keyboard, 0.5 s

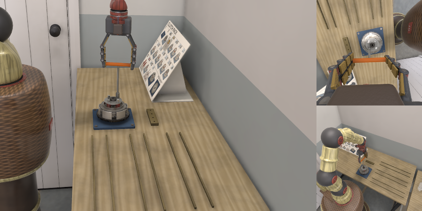R -123 494 1351, 0 100 0, -100 0 -3, 93. Base. Camera 1544, 3 44 90, 100 -6 0

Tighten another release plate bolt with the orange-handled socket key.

> d1 r10 q2 x9
